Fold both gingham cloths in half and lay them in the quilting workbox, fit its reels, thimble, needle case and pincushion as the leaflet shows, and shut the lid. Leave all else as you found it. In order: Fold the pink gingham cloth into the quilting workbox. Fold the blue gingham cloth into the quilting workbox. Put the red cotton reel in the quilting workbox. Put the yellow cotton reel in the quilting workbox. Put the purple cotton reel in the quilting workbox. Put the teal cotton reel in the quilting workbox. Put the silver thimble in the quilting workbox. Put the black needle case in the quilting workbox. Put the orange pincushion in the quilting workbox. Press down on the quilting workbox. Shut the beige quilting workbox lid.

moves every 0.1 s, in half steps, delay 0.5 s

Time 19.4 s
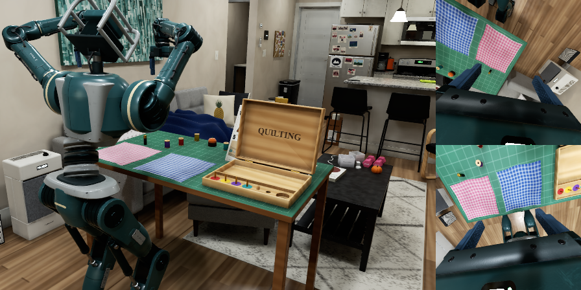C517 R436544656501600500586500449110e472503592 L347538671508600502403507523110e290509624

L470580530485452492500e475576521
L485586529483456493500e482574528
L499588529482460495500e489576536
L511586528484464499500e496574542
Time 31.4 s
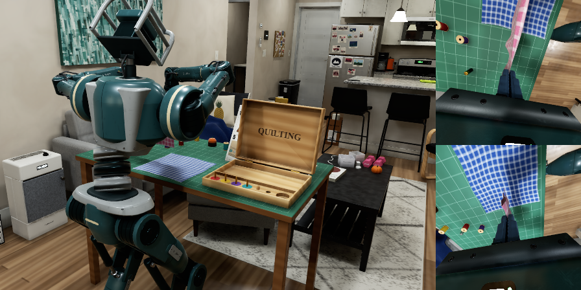C517 R443595648488599507448500415002e504534593 L398595677512599493447501415002e329556641

B499465501
B499466501
B499468500
B500471500
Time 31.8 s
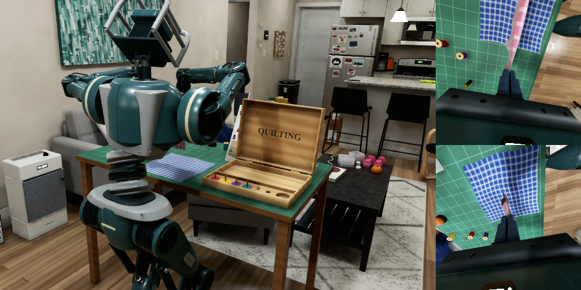C517 R459595639488599507448500415002e519534585 L414595667513599493448501415002e344556632

B500474500
B500476501
B499479501
B499483500
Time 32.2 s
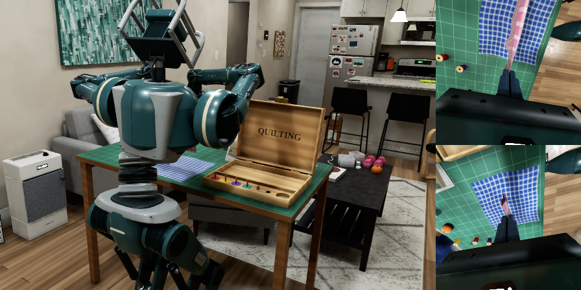C517 R471595631488599507448500415002e532534577 L426595660513599493448501415002e356556624

B500487500
B500490500
B500494500
hold
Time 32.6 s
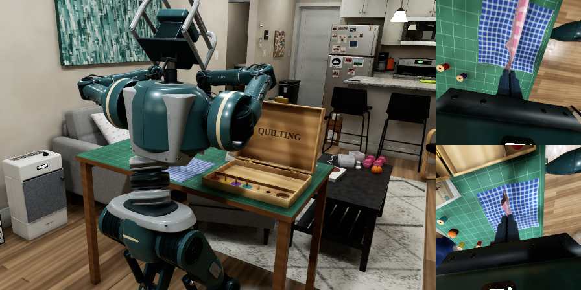C517 R481595626488599507448500414002e542534572 L436595654512599493448501415002e366556618

hold
hold
hold
hold
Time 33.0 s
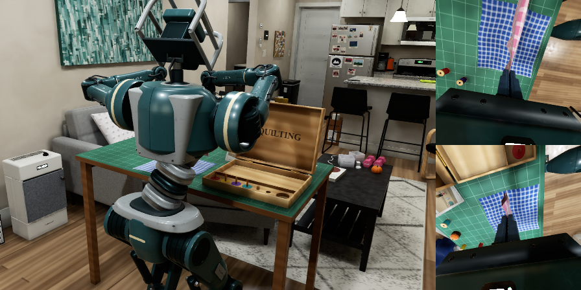C517 R485595623488599507448500414002e547534568 L440595652512599493448501415002e371556615

R500500500 L500500500
hold
hold
R514500496 L514500496
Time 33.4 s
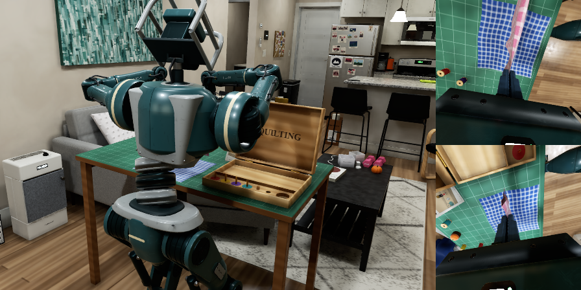C517 R485595623488599507448500414002e547534568 L440595652513599493448501415002e372556614

R529500491502500499500 L529500491502500499500
R555500485504500498500 L552500484504500498500
R575500481504500498500 L574502479504498498500
R600502473505500496500 L597502472505498497500
R619504467505500496500 L617502467506498495500
R628502462506500495500 L625502461506498495500e581490546
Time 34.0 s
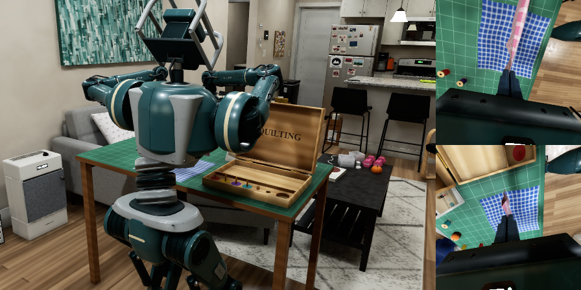C517 R487595622488599507448500414002e548534568 L442595651513599493448501415002e372556615

R628502462506502495500 L624502464506498495500e593486543
R627502465506502495500 L624502464506498495500e602486539
R627504465505500496500 L624502464506498495500e606492532
R627500465504500494500 L624500464507498497500e611490525
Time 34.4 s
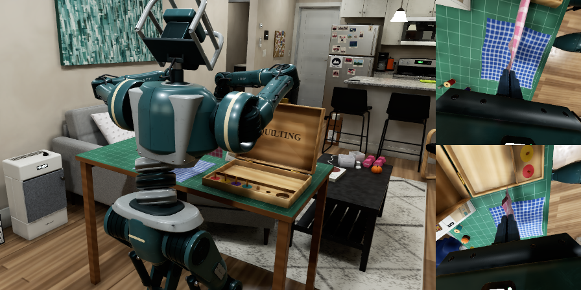C517 R504595618490599511448505415002e560532561 L459595646514599497449505414002e380555621

R626502463504500494500 L624502467507498497500e611488517
R626502463506500495500 L624502467507498497500
R626504463506502495500e541520413 L624502467508498494500
R627508470506502495500e533520419 L623506471508496494500
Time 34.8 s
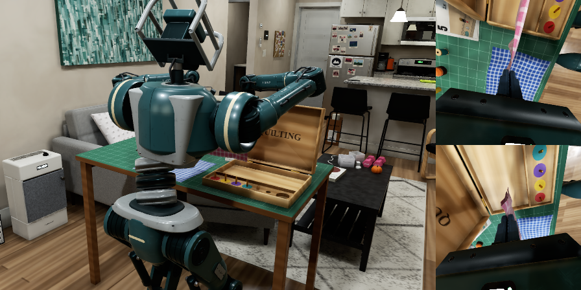C517 R530596610493598516448510415002e579533545 L485596639517598501450510414002e399553630

R621512481508502494500e524522434 L618514483509496496500
R599534505507502492500e515528466 L595534509509498496500
R573554528507500492500e506526499 L571554533511498495500
R542568533506500495500e501524517 L540568539508498494500
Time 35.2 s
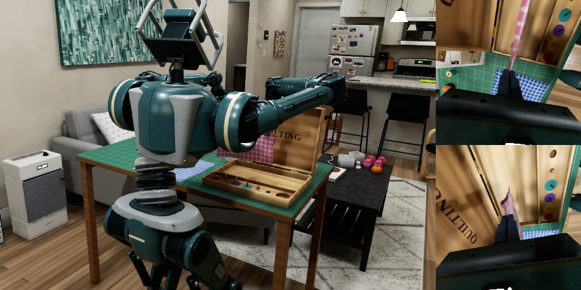C517 R556596603496598521448516416002e591536527 L511596631520598506451515414002e422551634

R520570524505502496500 L517572527
R499568498 L495570503
R485562476 L482564480
R475558461 L472560464
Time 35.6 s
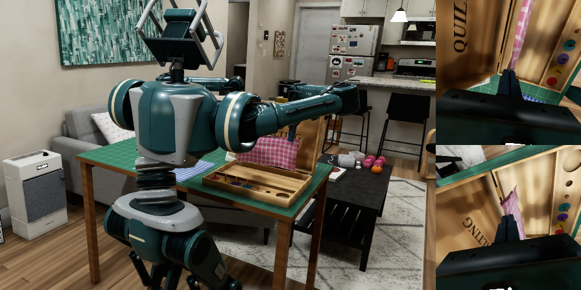C517 R579601601499596526448522417002e596541514 L534601629523597512453522414002e445551631

R472554454 L467556458
R471554452 L466556456
R471554452 L466556456
R469554453 L466556456501498502500
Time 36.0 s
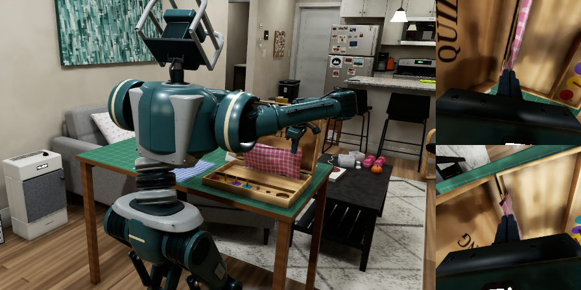C517 R582615604502596529448525418002e597547517 L537615632525596515454525415002e449558630

R471554452 L466556456
R470554450 L466556456
R471552452e504514480 L468554455
R473546457 L471546461
